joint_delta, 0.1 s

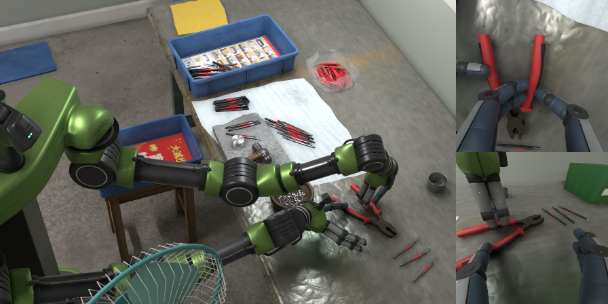R joints -44 66 41 38 -50 60, 718 429 35, 78 48 -40, 56 -82 12, 126, tips 0 -75 146, 12 74 147, -12 74 147. L joints 23 74 45 -21 -89 -148, 741 541 20, -5 -6 -100, 49 87 -7, 10, tips 0 13 144, 12 -12 146, -12 -16 146. Torso joints 166. Camera 922 -712 1481, -31 62 -72, 90 44 0

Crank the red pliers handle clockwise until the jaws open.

R499502491493500498500t500498500i500500500m500500500 L509508479561561396490t500490496i500513495m500509497
